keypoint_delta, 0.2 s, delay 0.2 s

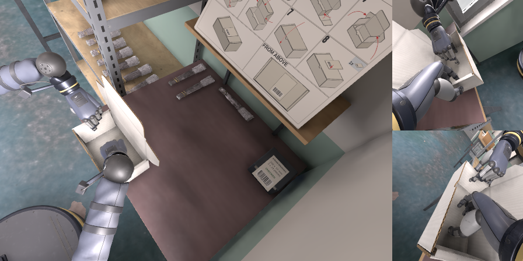R -186 731 248, 8 100 6, -59 0 81, 39, tips 15 10 124, 15 85 125, 6 43 74, -10 40 66, -21 39 59. L -287 693 365, 3 100 -2, -73 4 68, 3, tips 16 -36 123, 17 -64 125, 6 -44 67, -10 -42 59, -21 -41 54. Base. Camera 1528, 11 88 46, 99 -13 0

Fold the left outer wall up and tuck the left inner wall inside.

R500516500504498488499502496t502498500i502499501m500500500r500500500l500500500 L481506525541494450534486458t504476490i504528488m500500499r500500499l501500500 B500500500
